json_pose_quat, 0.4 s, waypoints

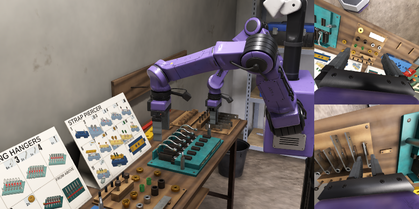R 372 -396 53, 0 0 -100, 20 98 0, 26. L 479 284 261, 0 0 -100, 0 100 0, 94. Base. Camera 177 1411 759, 26 -91 -32, -96 -26 -2
{"right": {"position": [0.372, -0.396, 0.053], "rotation": [0.000, -0.102, -0.995, 0.000], "gripper": 0.026}, "left": {"position": [0.479, 0.284, 0.261], "rotation": [0.000, 0.000, 1.000, 0.000], "gripper": 0.094}, "base": [0.000, 0.000, 0.000]}

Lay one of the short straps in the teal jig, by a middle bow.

{"right": {"position": [0.371, -0.396, 0.028], "rotation": [-0.002, -0.101, -0.995, 0.002]}}
